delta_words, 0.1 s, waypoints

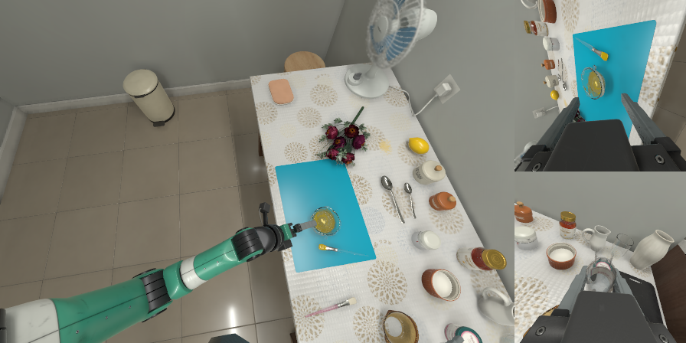R 524 641 -238, 86 48 18, 32 -23 -92, 44. L 144 684 70, 68 69 22, -66 72 -22, 80. Base. Camera 781, 0 93 36, 100 0 0

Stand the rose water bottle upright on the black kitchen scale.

R right 50 down 11 near 88 tipaway 11 cw 17 tipleft 1 close 10 L down 1 close 1 B500500500
